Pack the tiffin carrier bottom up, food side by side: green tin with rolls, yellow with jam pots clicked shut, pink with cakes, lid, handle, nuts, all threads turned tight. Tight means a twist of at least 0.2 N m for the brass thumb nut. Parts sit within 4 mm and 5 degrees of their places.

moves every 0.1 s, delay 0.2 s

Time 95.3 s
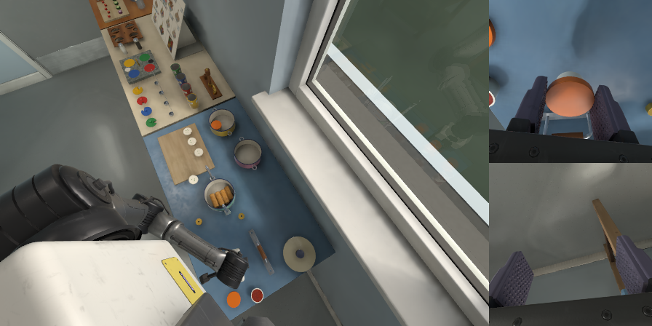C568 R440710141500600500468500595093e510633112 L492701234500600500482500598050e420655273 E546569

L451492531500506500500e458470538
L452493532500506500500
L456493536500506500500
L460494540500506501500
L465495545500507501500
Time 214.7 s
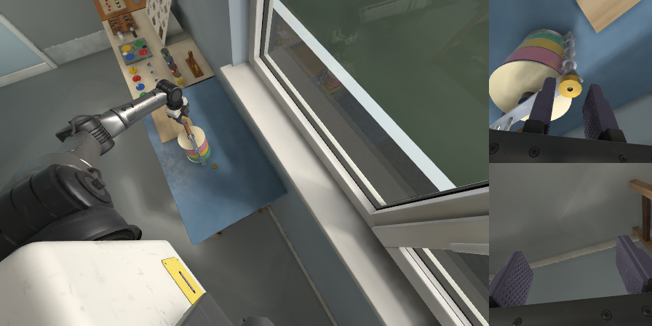C569 R438712138500600500468500595093e507635109 L427697381500600500530500595033e389622315 E546569

L500500500500445501500
L500500500500445500500
L500500500500444500500
L500500500500444500500
L500500500500444500500
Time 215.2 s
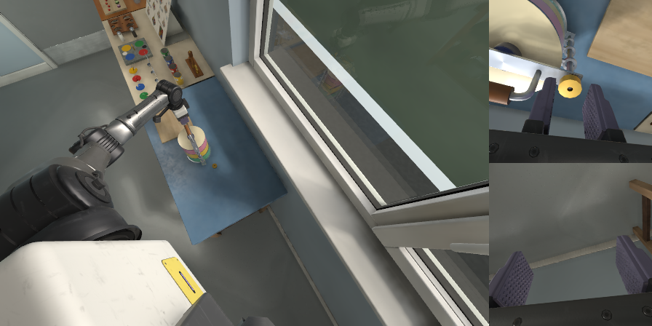C569 R438711138500600500468500595093e507635109 L427697381500600500436500577033e393630310 E546569

L500500500500444500500
L500500500500444500500
L501500500500444500500
L501500500500444500500
L501500500500445500500
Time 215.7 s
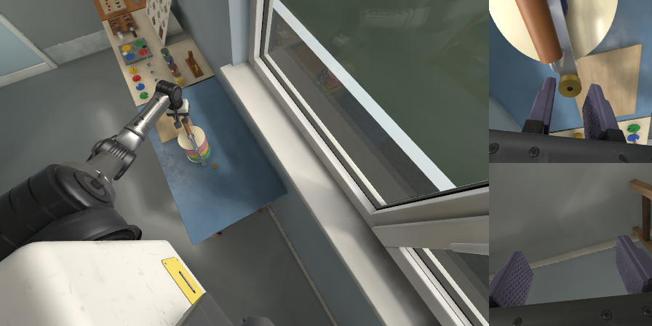C569 R438711138500600500468500595093e507635109 L427697381500600500403500477033e402639304 E546569

L500500500500445500500
L500500500500444500500
L500500500500444500500
L500501500500444500500
L500502500500447501500
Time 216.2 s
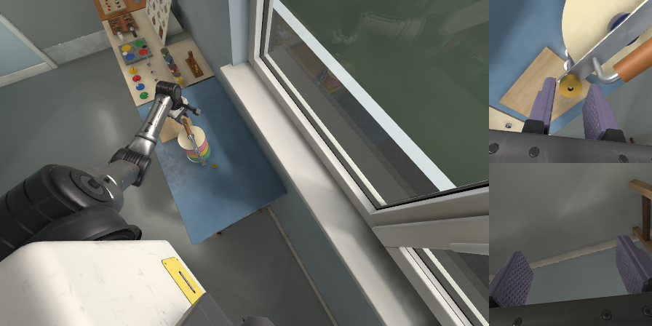C569 R438711138500600500468500595093e507635109 L427697381501600500467500406033e413645301 E546569

L501509500500459501500
L501515500500473500500
L499512500500486500500
L500505500
hold
